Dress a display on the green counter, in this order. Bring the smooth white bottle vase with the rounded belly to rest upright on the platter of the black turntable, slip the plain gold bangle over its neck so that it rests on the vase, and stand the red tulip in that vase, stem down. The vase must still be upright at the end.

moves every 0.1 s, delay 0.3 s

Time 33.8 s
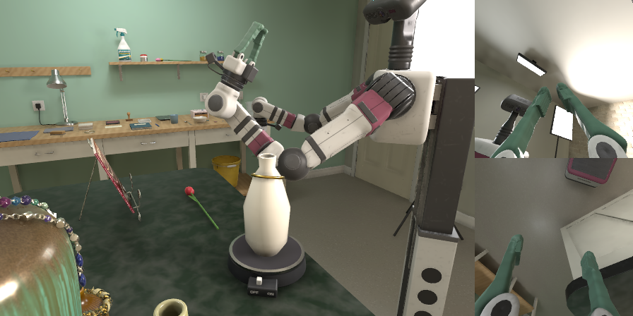C517 R525600593500600500462500407100e578562569 L517479457548412501450472418011e537565443

L505495473512514502500
L505496474511514502500
L503498475511515502500
L502499475512515502500
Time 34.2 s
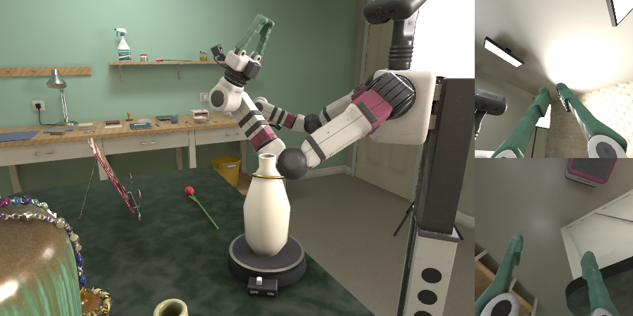C517 R525600593500600500462500407100e578562569 L519476445547415475433484427011e536564442

L501499476511514502500
L500500479510515502500
L498501481510516502500
L496502483510516501500
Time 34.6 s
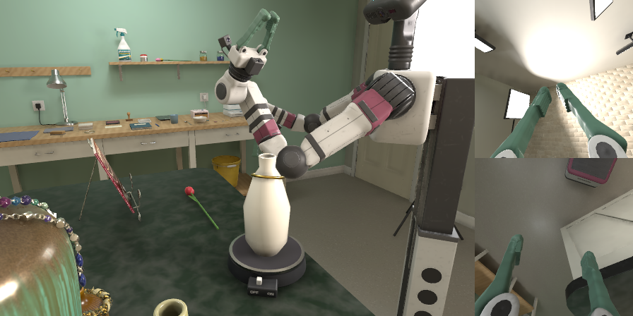C517 R525600593500600500462500407100e578562569 L520475435543422454420492440011e536563441

L495503485509516500500
L494504487508516500500
L493506488507516500500
L492508490507516500500
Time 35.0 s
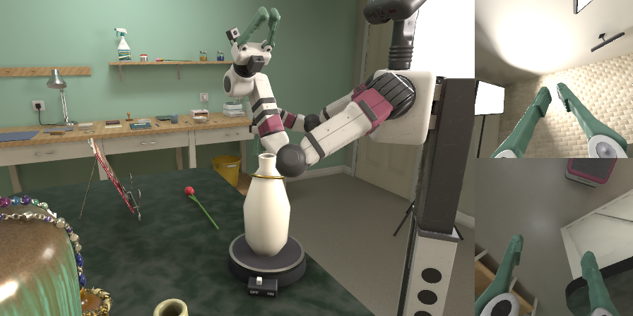C517 R525600593500600500462500407100e578562569 L518476426528432432407498463011e535561439

L494509493505512500500
L497510496503506500500
L499507498501503500500
hold
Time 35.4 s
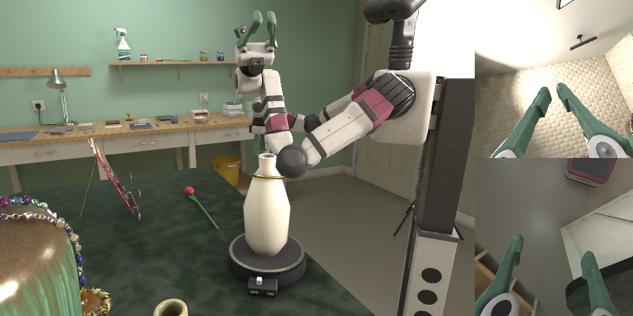C517 R525600593500600500462500407100e578562569 L515480422512439422401501484011e536562437

hold
hold
L502499501499495503533
L504499503498491506500
L505499505496488508500
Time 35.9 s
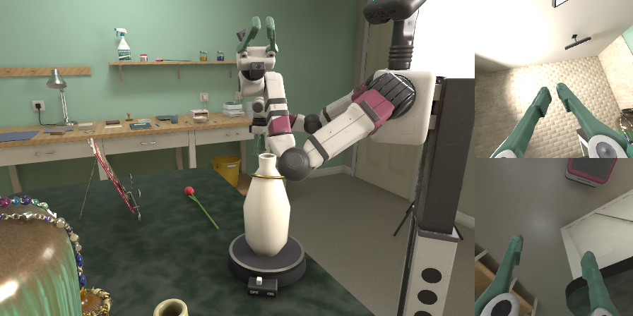C517 R525600593500600500462500407100e578562569 L515481421510440421401501487011e537563437

L507499508495486508500
L509498511494485508500
L510497513493485507500
L511497515493485506500
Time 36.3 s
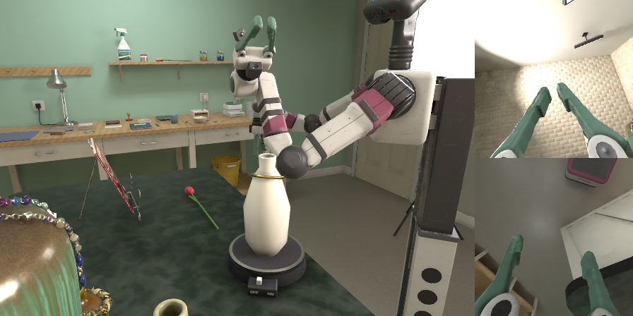C517 R525600593500600500462500407100e578562569 L517481423527438426404491473018e535562440

L512498517492485505500
L511498519492484505500
L511499520492484505500
L510500521492485504500
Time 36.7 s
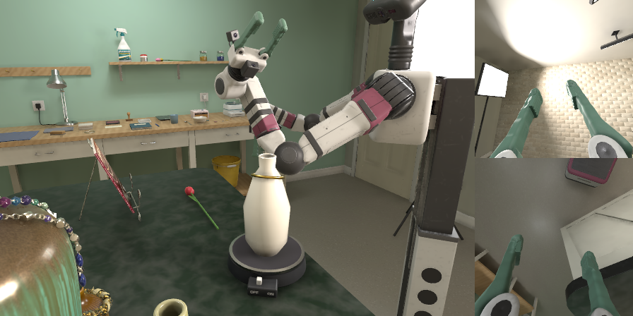C517 R525600593500600500462500407100e578562569 L521480429549435442414478453044e534560442

L510500522492485504500
L510501523493484505500
L509502524493484505500
L508504524492484505500
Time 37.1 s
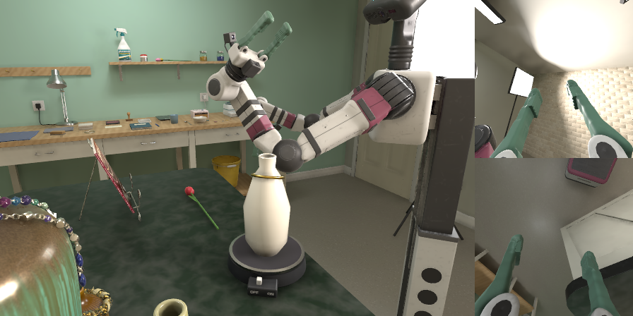C517 R525600593500600500462500407100e578562569 L525480437563433461427467440044e533559443

L507505525492484505500
L506507525493484505500
L505508525493484506500
L504510525493484507500
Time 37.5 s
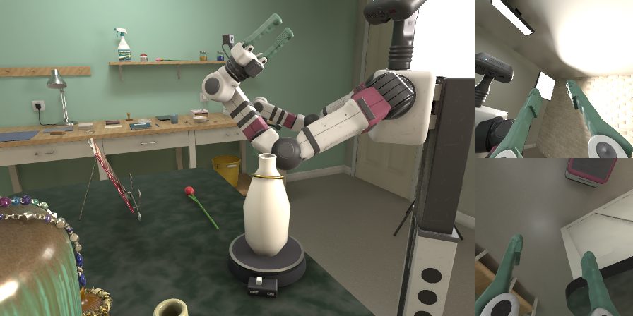C517 R525600593500600500462500407100e578562569 L529481448574435485446455429044e532558443

L503511525493485507500
L502512525493485507500
L502514524493485508500
L500516523494485509500
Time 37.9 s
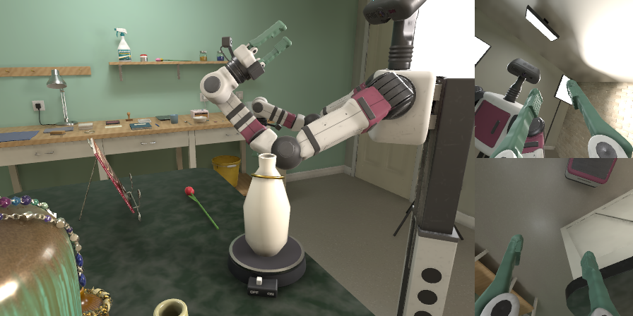C517 R525600593500600500462500407100e578562569 L531485461581443513471442424044e532556441

L499518522494485510500
L498519521493486510500
L497521521493487510500
L495522520493487511500
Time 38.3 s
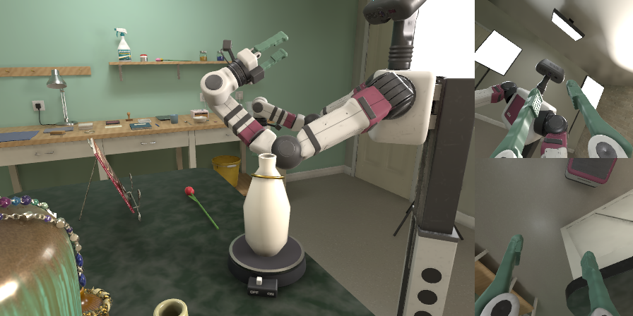C517 R525600593500600500462500407100e578562569 L532492471581455537496433426044e532556439

L493523519492487511500
L491524519492488511500
L489525519492488511500
L487526518491488511500
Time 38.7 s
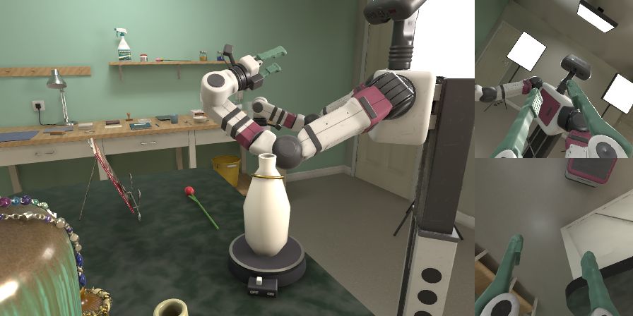C517 R525600593500600500462500407100e578562569 L530500479578470554518427434044e532555438

L485526517491488511500
L483527516491488511500
L481528515490489511500
L479528515490489511500
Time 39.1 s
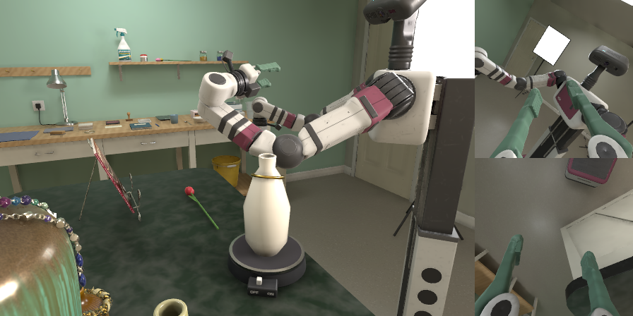C517 R525600593500600500462500407100e578562569 L525511488570491570541425449044e531554436

L477529514489489511500
L475530512489489510500
L474530511489489510500
L473530510489490510500
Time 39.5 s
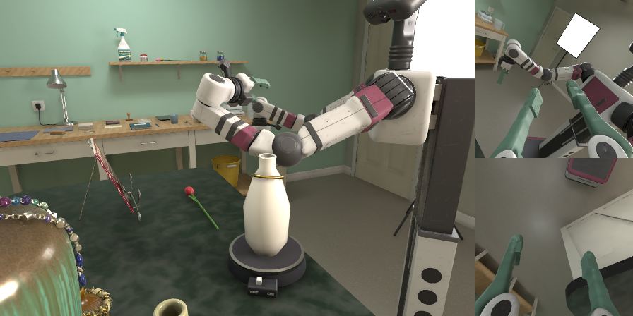C517 R525600593500600500462500407100e578562569 L517524495557512581561427468044e531553436

L472530509488490510500
L471530507488490511500
L470530506488490511500
L469530504487491510500
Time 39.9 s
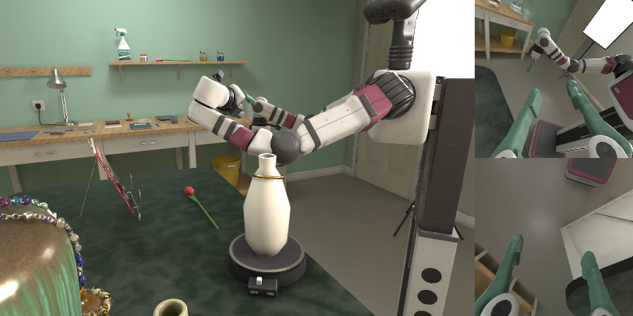C517 R525600593500600500462500407100e578562569 L505537500541533585575434490044e530551437

L469529503487492510500
L469529502487492510500
L470529502486492511500
L471527501486494511500
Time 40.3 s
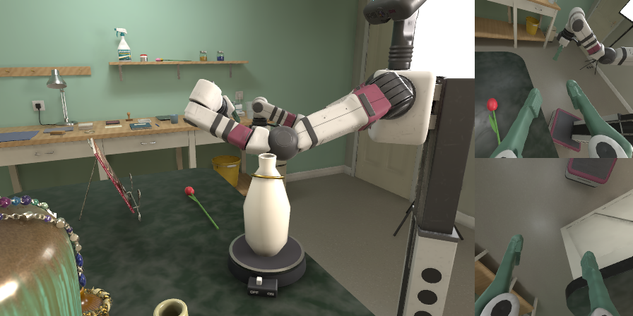C517 R525600593500600500462500407100e578562569 L492551502522554581584447512044e529549439

L471525499486494510500
L472524499486495511500
L473523498485496511500
L475521498485497511500
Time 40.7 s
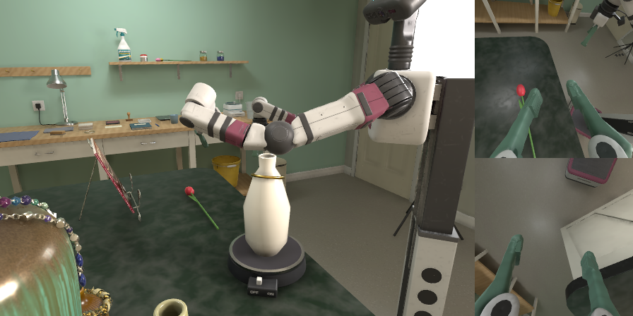C517 R525600593500600500462500407100e578562569 L477566503503574568589467532044e526546445

L478518498486498510500
L483513499489499508500
L489507500493499506500
L495502500496500504500
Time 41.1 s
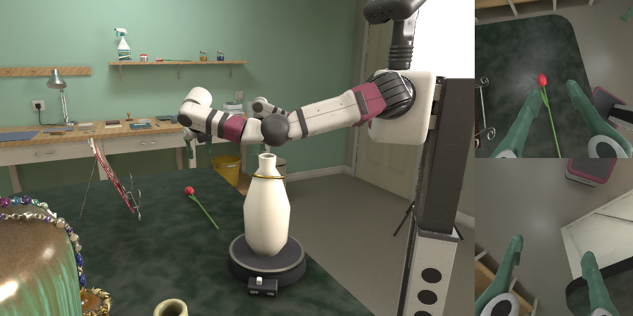C517 R525600593500600500462500407100e578562569 L466576502488586550591489541044e525542452

L499500500
hold
L500500500
hold
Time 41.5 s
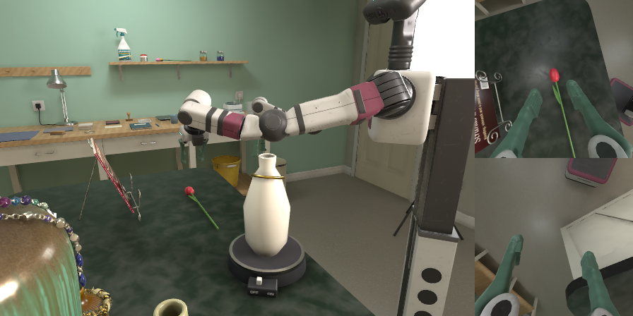C517 R525600593500600500462500407100e578562569 L462579502481589541591500542044e525541454

L500500500
R500504500e500505500 L500504500e500505500
R500512500e500513500 L500512500e500513500
R500520500e500520500 L500520500e500520500
R500525500e501523499 L500525500e500523500
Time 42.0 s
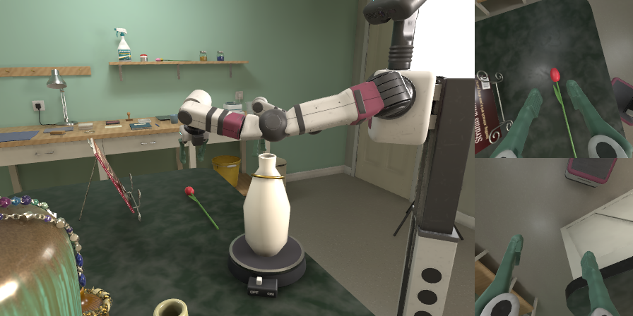C517 R525600593500600500462500407100e578563569 L461579502481589541591500542044e525542454

R500526500e501522499 L500526500e501523500
R500523500e500520500 L500522500e500521500
R500520500e500520500 L501520500e500520500
R500518500e500520500 L501518500e500519500
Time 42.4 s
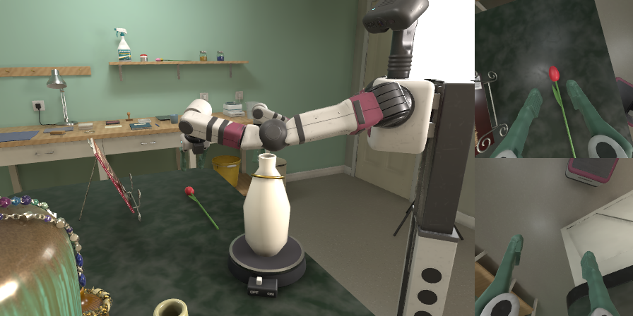C517 R525608593500600500462500407100e578570569 L461587502481589541591500542044e525549454

R500513500e499518501 L500513500e499517500
hold
hold
hold
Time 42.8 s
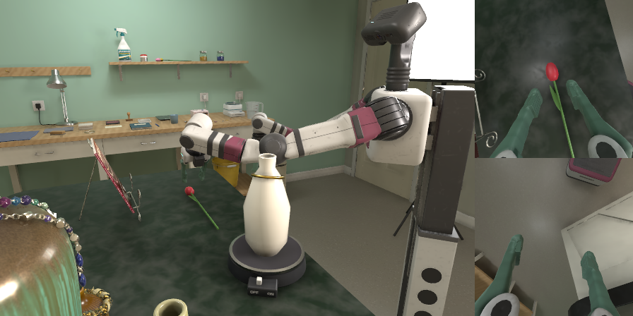C517 R524618593500600500462500407100e578579569 L462597502481589541591500542044e525558454

hold
hold
L499515502500500500496
L498529505
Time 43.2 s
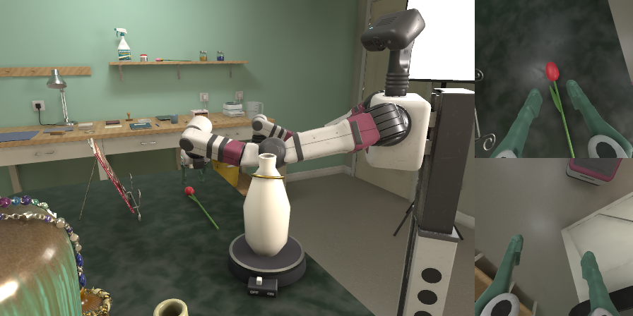C517 R524619593500600500462500407100e578581569 L461598502481589541591500542044e525560454

L498532505
L498527504
L499520503
L499511502
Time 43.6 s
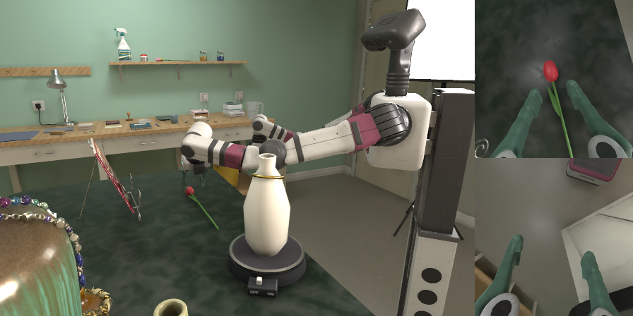C517 R524619593500600500462500407100e578581569 L461604503481589541591500542044e525562455

L500504501
hold
hold
L500502500500499499471
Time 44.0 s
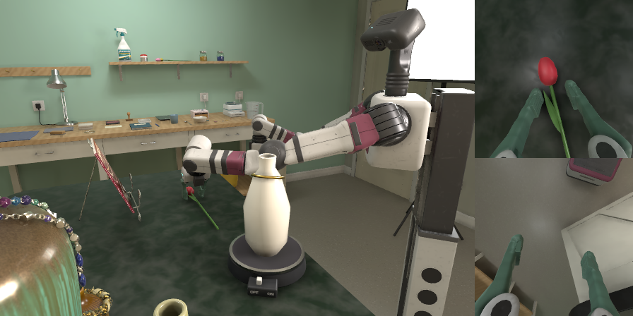C517 R525619593500600500462500407100e578581569 L460613504481589541591500542040e526563458

hold
L500502500500500500500
R500500500
hold
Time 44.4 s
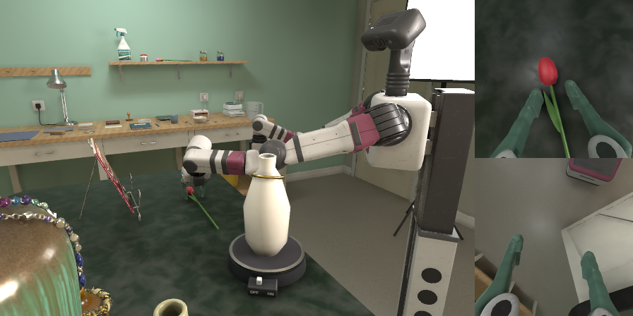C517 R524619593500600500462500407100e578581569 L460613504481589541591500542040e526562458

hold
hold
hold
hold
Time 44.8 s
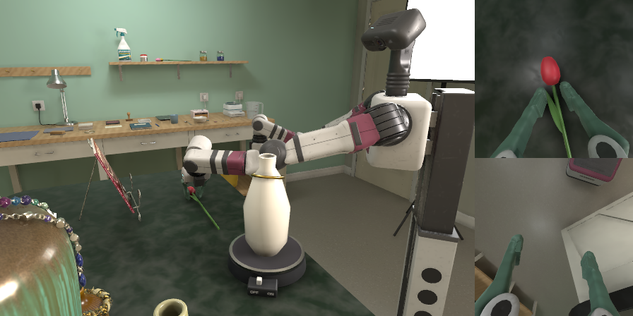C517 R525619593500600500462500407100e578581569 L461613504481589541591500542018e526563458

hold
L501485498500500500530
L502469496
L503463494
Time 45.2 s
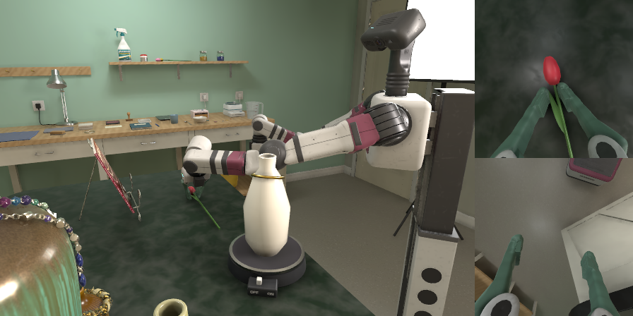C517 R525619593500600500462500407100e578581569 L460613504481589541591500542014e526563458

L503467494
L502481497
L501494499
hold
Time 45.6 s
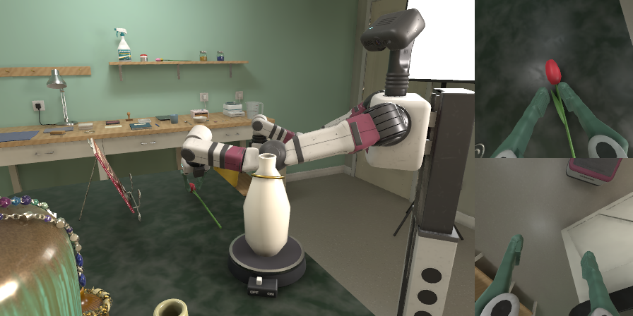C517 R524619593500600500462500407100e578581569 L461601502481589541591500542025e525561454

hold
L500500500
hold
hold
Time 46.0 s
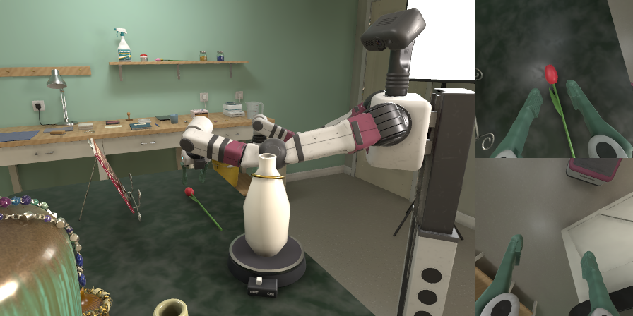C517 R524619593500600500462500407100e578581569 L462598502481589541591500542044e525561454

hold
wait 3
L500514499500499500496
L499528499500497500500
L498532501500497500500
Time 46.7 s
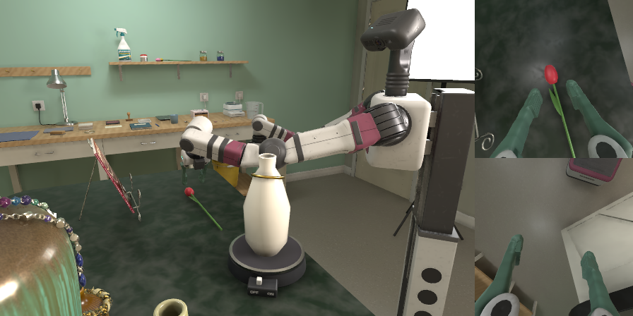C517 R524619593500600500462500407100e578581569 L462598502481589541591500542044e525561454

L498528502
L499520502
L499511501
L500504501
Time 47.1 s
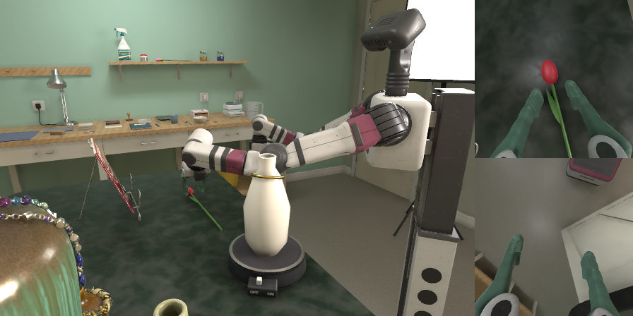C517 R524619593500600500462500407100e578581569 L461610502480589541589500545040e526565455

hold
hold
L500502500500500500472
hold
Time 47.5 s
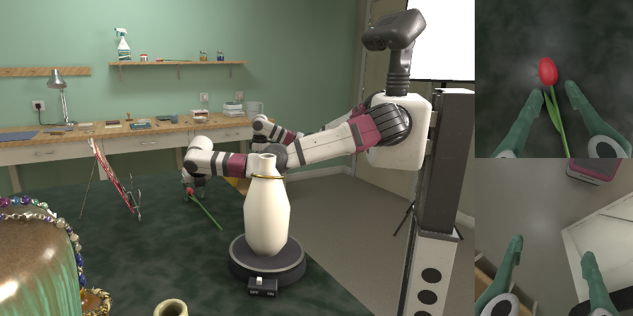C517 R525619593500600500462500407100e578581569 L461613502479589541589500545040e527565456

hold
hold
hold
L499502500
hold
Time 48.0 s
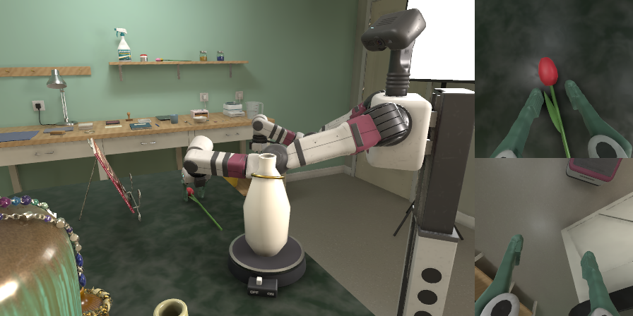C517 R525619593500600500462500407100e578581569 L461613502479589541589500545039e527565455

hold
hold
hold
L499501500500500500495
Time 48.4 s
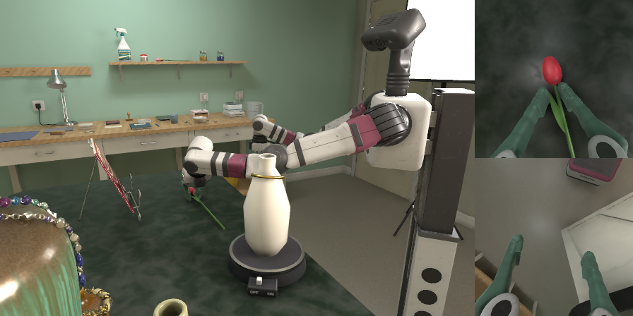C517 R525619593500600500462500407100e578581569 L461613502480589541589500545016e527566456

hold
hold
L500500500500500500507
hold
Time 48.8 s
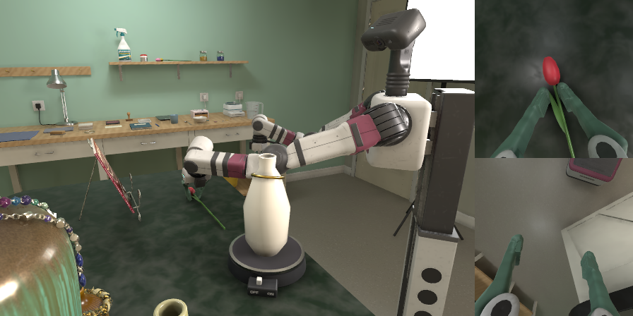C517 R525619593500600500462500407100e578581569 L461613502480589541589500545014e527565456

hold
hold
L500494500
L499487499
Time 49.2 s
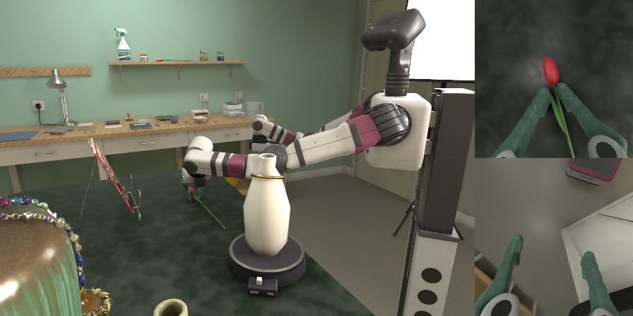C517 R524619593500600500462500407100e578581569 L461613502480589541589500545012e527566455

L499476498502500499500
L499465496503500498500
L500456492505500497500
L502451489507500497500
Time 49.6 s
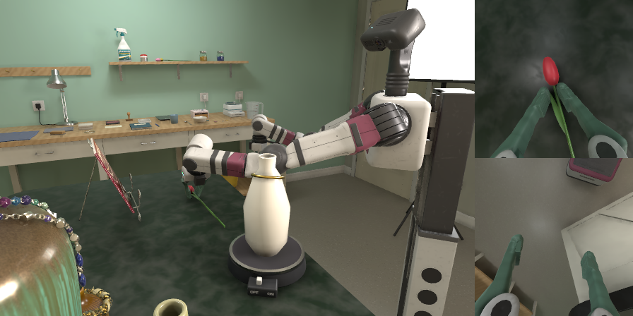C517 R524619593500600500462500407100e578581569 L460610502480589541589500545012e526564455

L504450488508501497500
L505450486508502496500
L507451485509503496500
L508451485510503497500
